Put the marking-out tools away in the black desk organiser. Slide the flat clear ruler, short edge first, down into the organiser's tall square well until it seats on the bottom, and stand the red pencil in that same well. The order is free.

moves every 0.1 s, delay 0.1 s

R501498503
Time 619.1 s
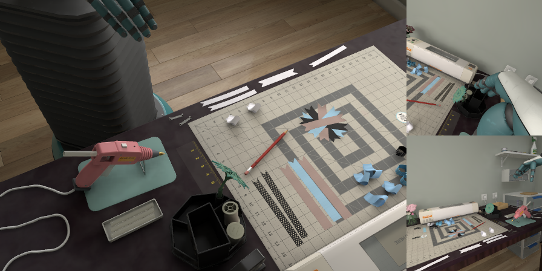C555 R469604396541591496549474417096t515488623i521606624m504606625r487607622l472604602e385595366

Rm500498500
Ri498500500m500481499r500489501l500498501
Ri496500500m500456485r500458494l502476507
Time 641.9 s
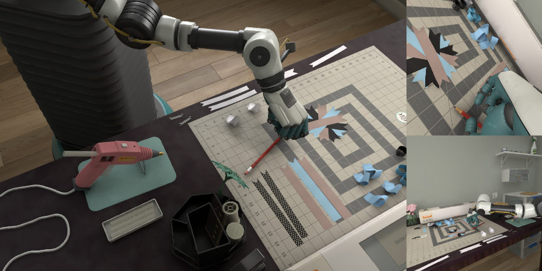C555 R549685387492599491574500433011t517528606i517565608m506544574r490540566l479539560e460640437

hold
R499498501
hold
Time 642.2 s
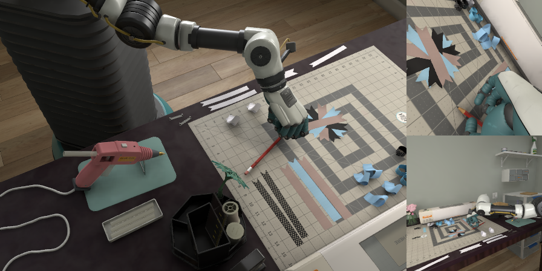C555 R549685387492599491574500432011t517528606i517565608m506544574r490540566l479539560e460640437

R499499501
R499501501500499500500
R498503501
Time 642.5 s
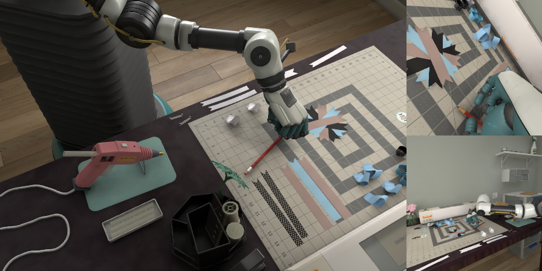C555 R549686388492599491574500433011t517528606i517565608m506544574r490540566l479539560e460640437

R498503500
R498504500
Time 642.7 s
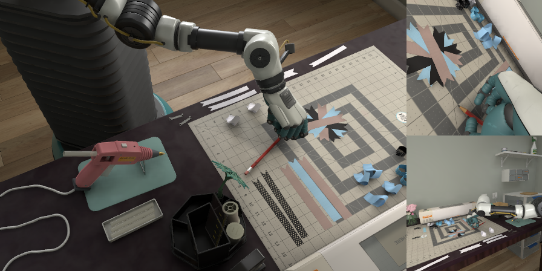C555 R549687388492599491574500433011t517528606i517565608m506544574r490540566l479539560e460640437

R499504501
R499504502
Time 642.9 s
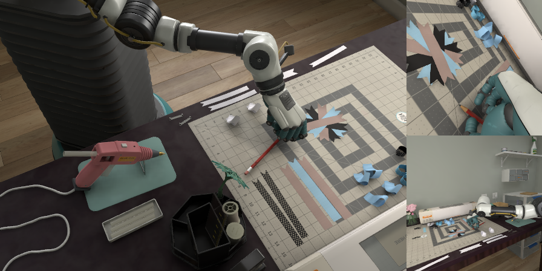C555 R549688387492599491574500433011t517528606i517565608m506544574r490540566l479539560e460640437

R500503501
R499503501
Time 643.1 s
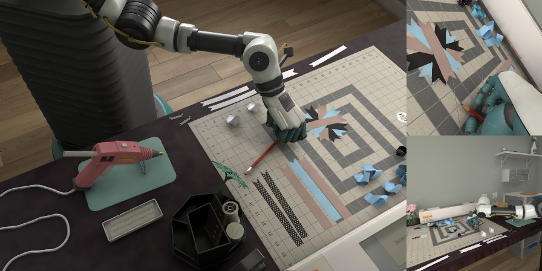C555 R549689387492599491574500433011t517528606i517565608m506544574r490540566l479539560e460640437

R499503501
R499504501
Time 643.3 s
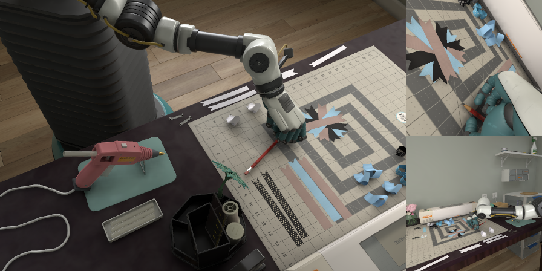C555 R549690387492599491574500433011t517528606i517565608m506544574r490540566l479539560e459640437

R499504501
R499498501
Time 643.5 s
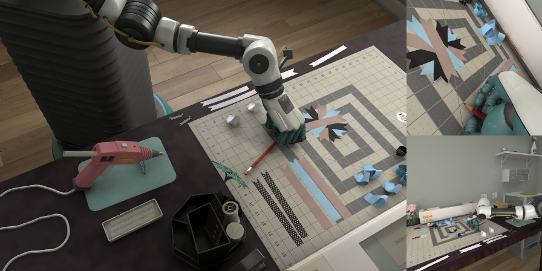C555 R549691387492599491574500433011t517528606i518565607m506544574r490540566l479539560e460640437

Ri500501501
Ri500501501
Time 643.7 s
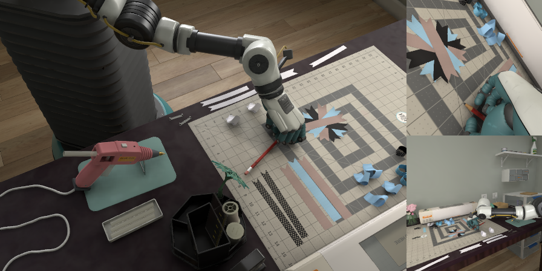C555 R549691387492599491574500433011t517528606i518565607m506544574r490540566l479539560e460640437

hold
Ri500502501
Ri499502501
Rt500505500i500496500
hold
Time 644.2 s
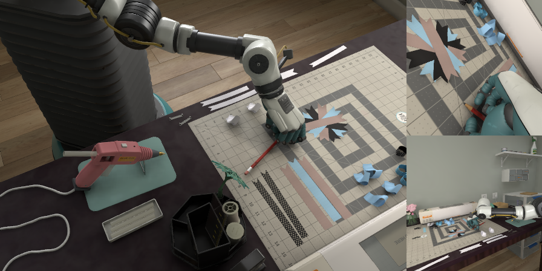C555 R549691387492599491574500433011t517528606i518566608m506544574r490540566l479539560e460640437

R499500501i501495500
Rt500502500i501495500
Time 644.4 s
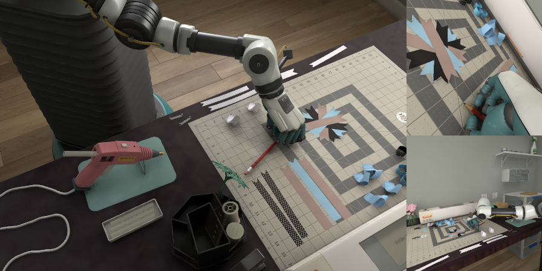C555 R549691387492599491574500433006t517532606i518562608m506544574r490540566l479539560e460640437

Ri501495500
Rt500502500
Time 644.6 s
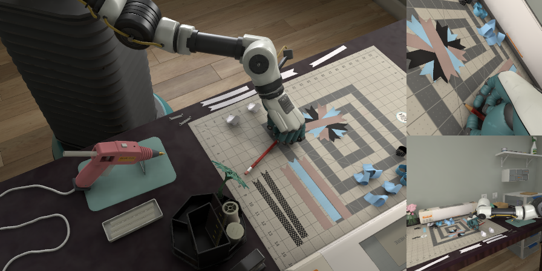C555 R549691387492599491574500433004t517533606i518560607m506544574r490540566l479539560e460640437

Rt500503500i500496500
Rt500503500i500496501
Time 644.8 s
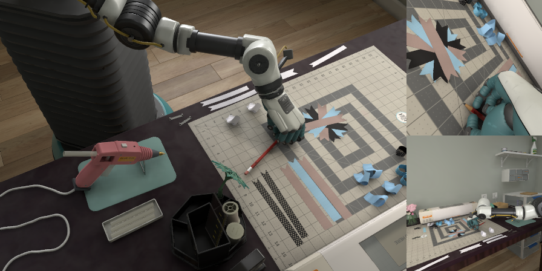C555 R549691387492599491574500433001t517534607i519557607m506544574r490540566l479539560e460640437

Rt500503500i500496501
Rt500503500i500496500
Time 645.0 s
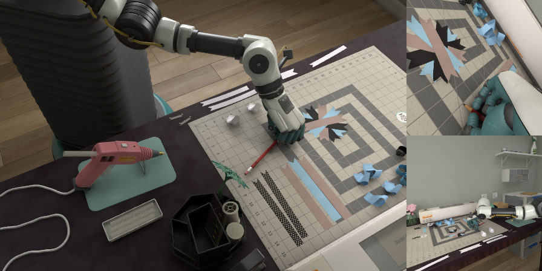C555 R549691387492599491574500433000t518536607i519556608m506544574r490540566l479539560e460640437

Rt500503500i501496500
R499497502t500500499i500498499l500500499
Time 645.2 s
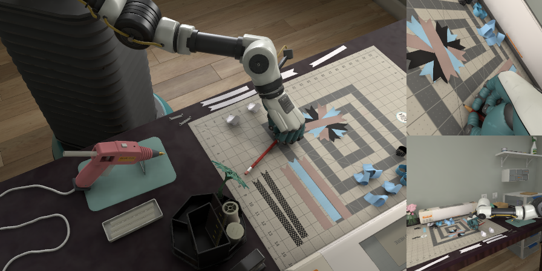C555 R549690387492599491574500433000t517537607i519555608m506544574r490540566l479539560e460640437

R499494502t501502497i501496497m500500497r500500497l500500497
R499489502l501500497
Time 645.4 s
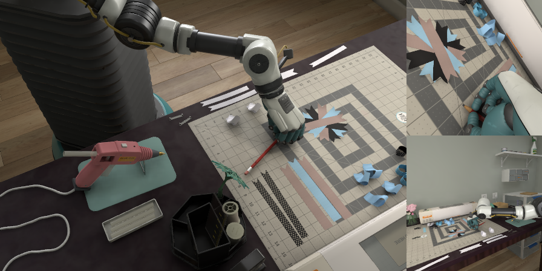C555 R549690387492599491574500433000t517536607i519554608m506544574r490540566l479539559e460640437

R499485501t501505498i501495498m500500497r500500497
R499482501m500500497r500500497l501501498
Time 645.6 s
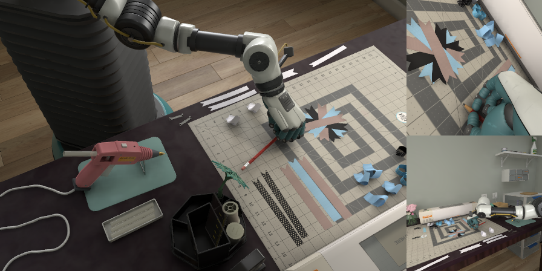C555 R549688387492599491574500433000t518536606i519554607m507544572r490540563l479539557e460641437

R499481501m500500497l500500498
R500481501t500504498i501497498m500500497r500500497l500500498
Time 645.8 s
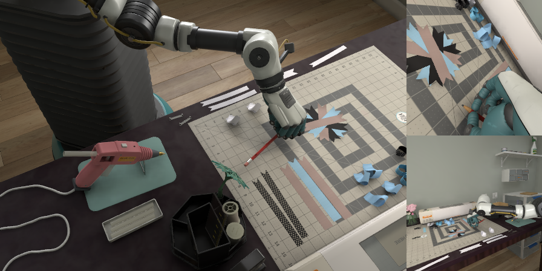C555 R549684387492599491574500433000t518537606i519553608m507544570r490540561l479540556e460640437

R499483501t499502499m500500497r500500497l500500498
R499488501r500501498
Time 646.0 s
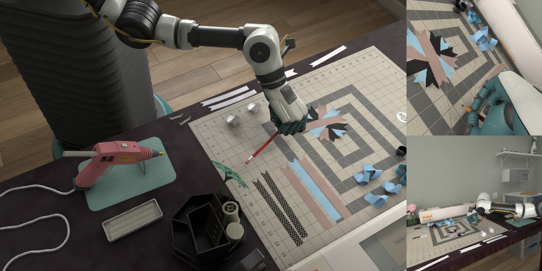C555 R549682387492599491574500433000t518537606i519553608m507544568r490540560l479539555e460640438

R499494501t500502499i500498498m500500499r500501500
hold
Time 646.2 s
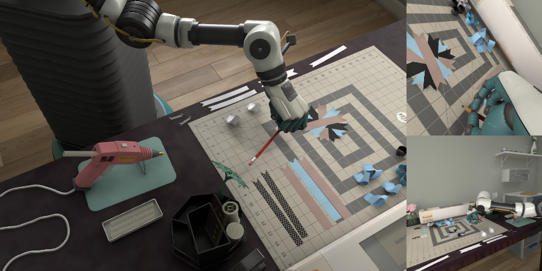C555 R549680387492599491574500433000t517537606i520554608m507544567r490541559l479540554e460640438

hold
R501492498501500497500
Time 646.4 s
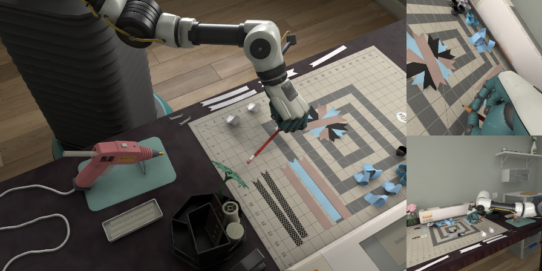C555 R549680387492599491574500433000t518537606i519554608m507544567r490541560l479540554e460640438

R503485494502500494500
R505477489503501490500
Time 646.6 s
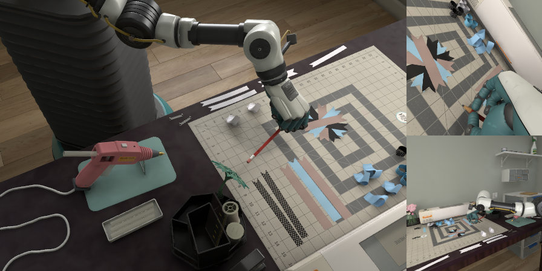C555 R549678387494600492574499433000t518537606i519554608m507544567r490541560l479540554e460640437

R505472487505502488500
R504466483508503486500
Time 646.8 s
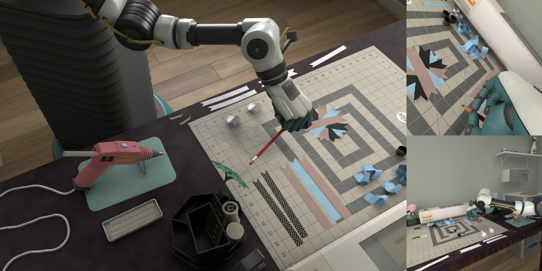C555 R551672384504600496573494432000t518537606i519554608m507544567r490541560l479540554e459640434

R502461480510503485500
R499455477511503484500
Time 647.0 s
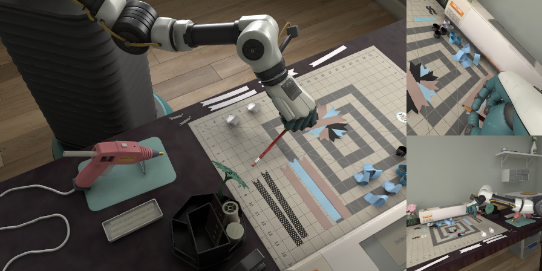C555 R552667381511599501571492430000t518537606i519554608m507544567r490541560l479540554e459640432

R496453476512503485500m500500501l500500501
R493452475513503486500
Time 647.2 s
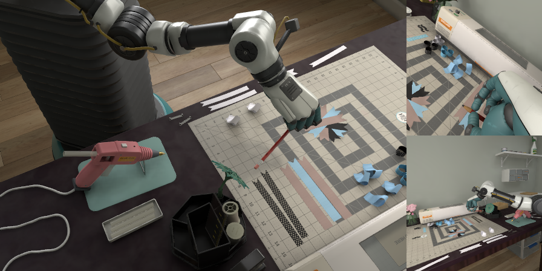C555 R552658376523597508569490428000t518537606i519554608m507544567r490541560l479540554e458640427

R490451473513502487500
R485452472512502488500
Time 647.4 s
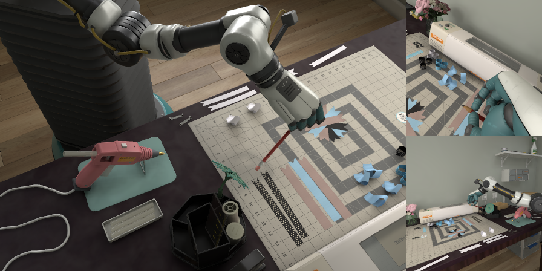C555 R551646369534592519566491426000t518537606i519554608m507544568r490541560l478540555e455637417

R482453470512503489500
R479457469511503490500
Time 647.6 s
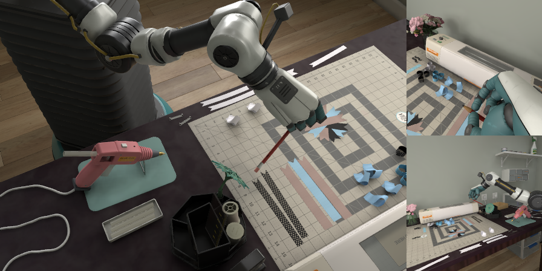C555 R548639365540588524565491424000t518537606i519554608m507544568r490541560l478540555e454636413

R477459467510503490500
R474463465510504490500
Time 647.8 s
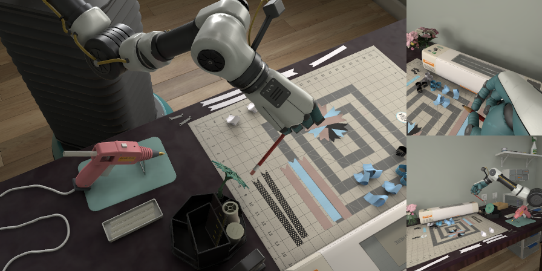C555 R545630358547583530562493422000t518537606i519554608m507544568r490541560l478540555e451634406

R472467463510505490500
R469472461510505490500
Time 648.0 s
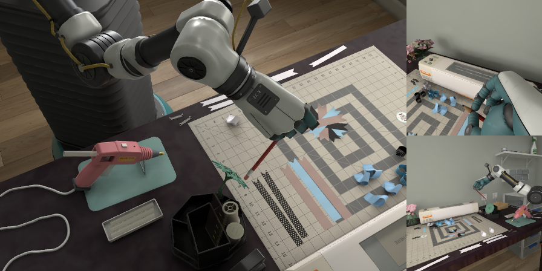C555 R538621349555576535558495419000t518537606i519554608m507544568r490541560l478540555e443630394

R468476460510505489500
R467481459510506487500
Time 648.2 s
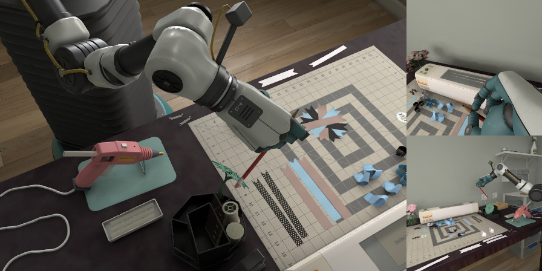C555 R534617343560571537556496417000t518537606i519554608m507544568r490541560l478540555e439629390

R467487460510506485500
R468492464510505484500
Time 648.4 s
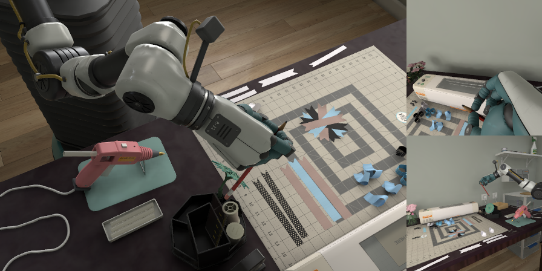C555 R527614334568562539552497415000t518537606i519554608m507544568r490541560l478540555e431627384

R469497467510504484500
R470501472510503484500
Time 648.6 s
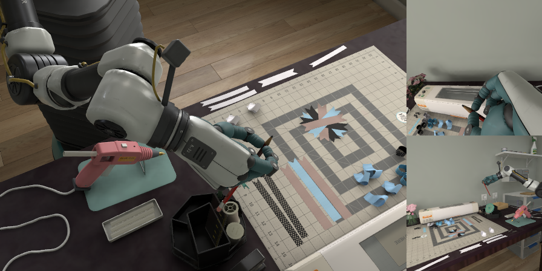C555 R521613327576551541549497413000t518537606i519554608m507544568r490541560l478540555e420626378

R472504476510504484500
R474507480510505484500
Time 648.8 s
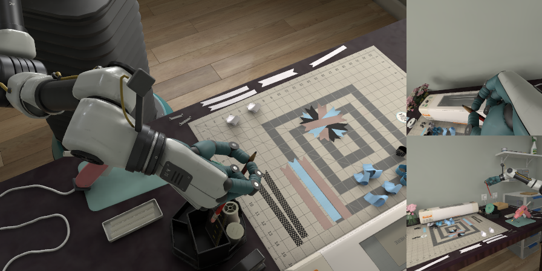C555 R514613319583537542546498411000t518537606i519554608m507544568r490541560l478540555e406624374

R474511482511505484500
R475514483511506485500
